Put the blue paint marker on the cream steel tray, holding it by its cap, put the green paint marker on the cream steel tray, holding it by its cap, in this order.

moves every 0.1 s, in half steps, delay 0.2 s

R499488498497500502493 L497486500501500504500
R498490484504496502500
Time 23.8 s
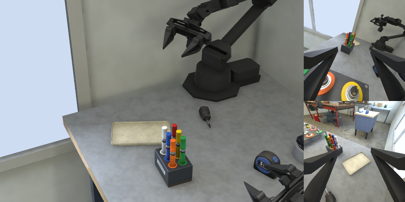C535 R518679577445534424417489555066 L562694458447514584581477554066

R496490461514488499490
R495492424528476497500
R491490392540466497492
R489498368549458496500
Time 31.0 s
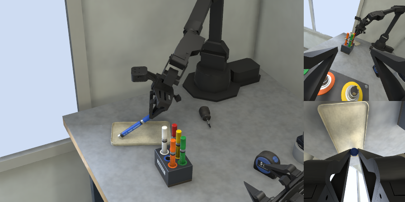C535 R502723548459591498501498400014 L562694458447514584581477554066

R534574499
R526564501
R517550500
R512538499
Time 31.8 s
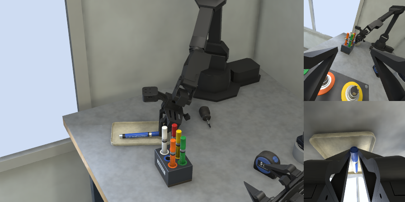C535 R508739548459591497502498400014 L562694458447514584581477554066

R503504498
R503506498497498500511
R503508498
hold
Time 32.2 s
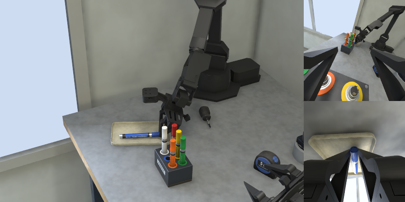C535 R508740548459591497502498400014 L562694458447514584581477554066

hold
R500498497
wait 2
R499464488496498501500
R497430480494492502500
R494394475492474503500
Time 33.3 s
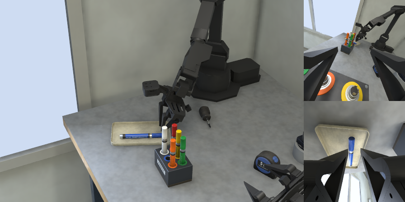C535 R509727546461591489524499403025 L562694458447514584581477554066

R522378426492426506500
R529398411492426503500
R532414399495426504500
R537422392497426502500
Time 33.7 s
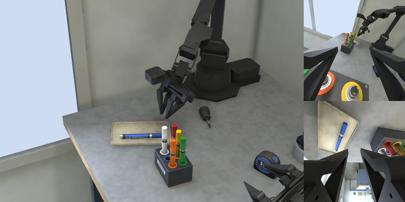C535 R511711538467591475561500421025 L562694458447514584581477554066

R539432391498424501500
R539430391497424500500
R539430391496426501500
R537436395494430502500
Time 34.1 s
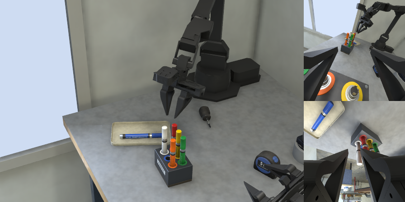C535 R517703522480591465589502454025 L562694458447514584581477554066

R536446401494436502500
R528464417493452500500
R519482436493470500500
R513494460494486499500
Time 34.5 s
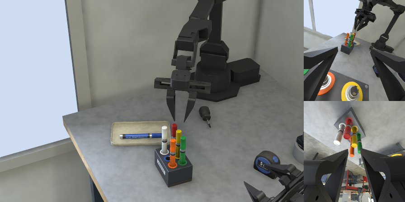C535 R522697508493591460599502488025 L562694458447514584581477554066

R509498478
R506492488
R506488491
hold
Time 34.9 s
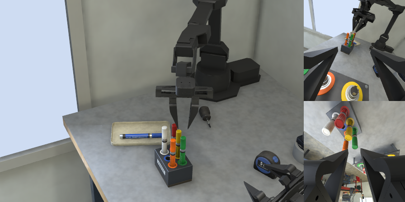C535 R523699504496591460600501493025 L562694458447514584581477554066

hold
R507500490
R508510484
R508520481
R508524484
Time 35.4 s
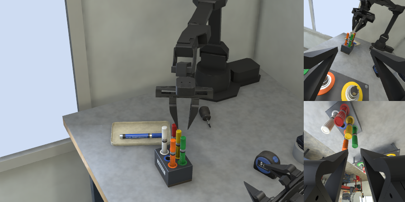C535 R523699503496591459600501493025 L562694458447514584581477554066

R509524488496498501500
R507526492
R505522494
R505518496
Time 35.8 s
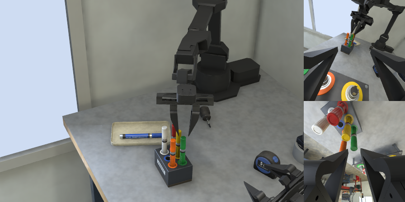C535 R523704502496591459600501494025 L562694458447514584581477554066

R505508496
R505500496497498500500
hold
R503492498497498500475
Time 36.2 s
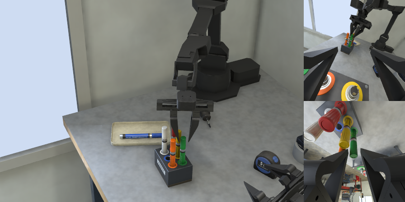C535 R523708502496591458600501494025 L562694458447514584581477554066

hold
hold
hold
hold
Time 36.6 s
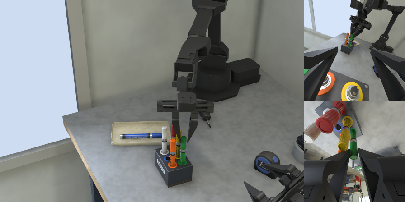C535 R524708501497591458600501494014 L562694458447514584581477554066

hold
R499454496495500504500
R498418497
R498382497494500505500
R500356497
R511346504
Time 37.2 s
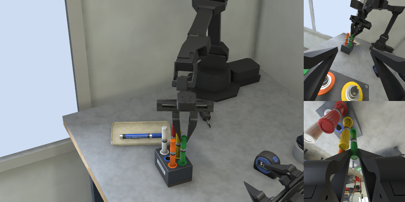C535 R523706502497592460600501494014 L562694458447514584581477554066

R526352518489498506500
R548388541491488514500
R566428565494474525500
R559466589500458537500
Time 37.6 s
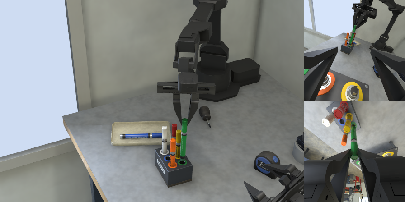C535 R525690503496592460600502495014 L562694458447514584581477554066

R534494602506446548500
R488508601512442553500
R452514596516442555500
R430518587522444553500
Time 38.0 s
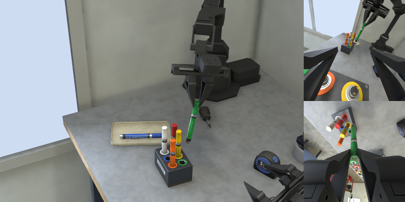C535 R532688516487591461596521518014 L562694458447514584581477554066

R417518582525444551500
R413518577530444547500
R416516575533442545500
R418516574537442540500
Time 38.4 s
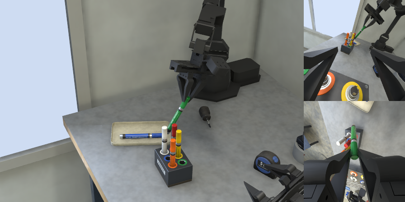C535 R523694530474591468575540552014 L562694458447514584581477554066

R418518574540442537500
R416526575544442532500
R415534576548442527500
R419540575550444520500
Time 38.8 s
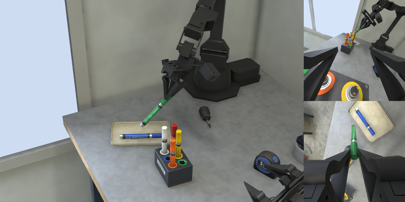C535 R511699541464591479544536582014 L562694458447514584581477554066

R425544571549448516500
R440546560543454510500
R455540546533464508500
R470528530521478504500
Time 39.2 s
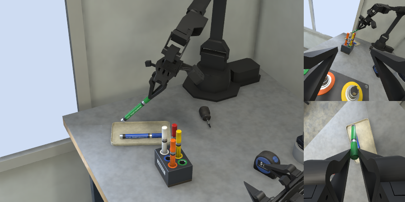C535 R499706552459591492511514598014 L562694458447514584581477554066

R480518517
hold
hold
hold
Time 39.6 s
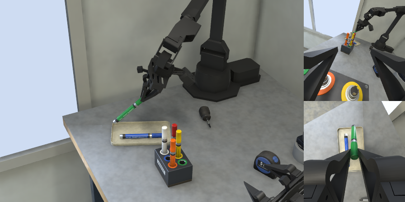C535 R494712557458591498499502600014 L562694458447514584581477554066

hold
R507512500500498503500
R517530500
R528544497498496504500
R534548495
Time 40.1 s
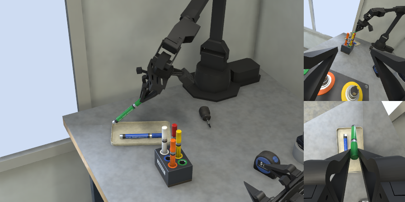C535 R494713558457590498499501600014 L562694458447514584581477554066

R532542496
R533538498
R537542500
R541554502
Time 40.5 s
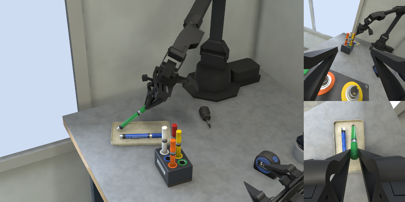C535 R499721557456590497498502600014 L562694458447514584581477554066

R543570500
R540578500
R530574500
R521562502
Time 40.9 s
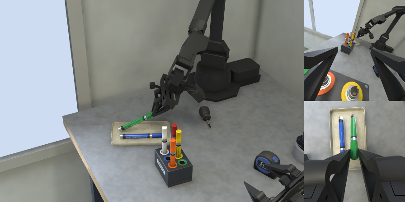C535 R505729558456590497498503600014 L562694458447514584581477554066

R514546502
R508534501
R507522500
hold
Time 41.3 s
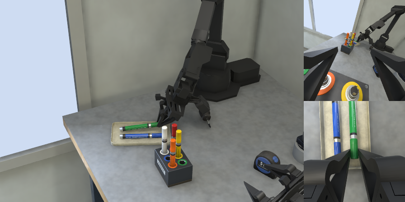C535 R508739558456590497497502600014 L562694458447514584581477554066

R504506499
hold
R504500499500500500514
hold
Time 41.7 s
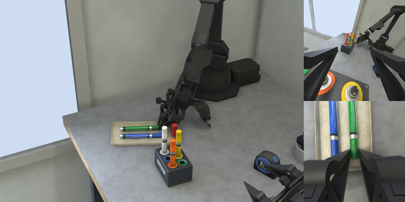C535 R508741558456590497497502600014 L562694458447514584581477554066

hold
hold
hold
hold
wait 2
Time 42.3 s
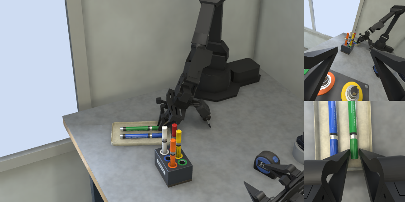C535 R509741558456590497497502600027 L562694458447514584581477554066

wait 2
R500468493496500501500
R499438488494500502513
R504400485492498503500
R510374480491498504524
